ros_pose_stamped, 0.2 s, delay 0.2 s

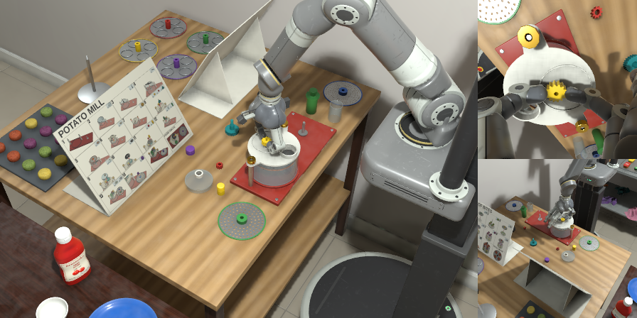R 476 84 136, 4 -3 -100, 87 -49 5, 23, tips 0 -26 157, 30 111 167, 0 21 160, -30 110 167. Camera -149 1188 1373, 38 -58 -72, -84 -55 0
pose: {position: {x: 0.4757, y: 0.0844, z: 0.1358}, orientation: {x: 0.864, y: 0.502, z: 0.011, w: 0.024}}
gripper: {position: 0.0231}
thumb: {thumb_x: 0.0000, thumb_y: -0.0258, thumb_z: 0.1574}
index: {index_x: 0.0303, index_y: 0.1107, index_z: 0.1674}
middle: {middle_x: 0.0000, middle_y: 0.0205, middle_z: 0.1597}
ring: {ring_x: -0.0303, ring_y: 0.1101, ring_z: 0.1674}

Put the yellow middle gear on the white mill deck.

pose: {position: {x: 0.4760, y: 0.0836, z: 0.1230}, orientation: {x: 0.862, y: 0.506, z: 0.011, w: 0.024}}
gripper: {position: 0.0084}
thumb: {thumb_x: 0.0000, thumb_y: -0.0242, thumb_z: 0.1567}
middle: {middle_x: 0.0000, middle_y: 0.0184, middle_z: 0.1590}
ring: {ring_x: -0.0303, ring_y: 0.1102, ring_z: 0.1673}
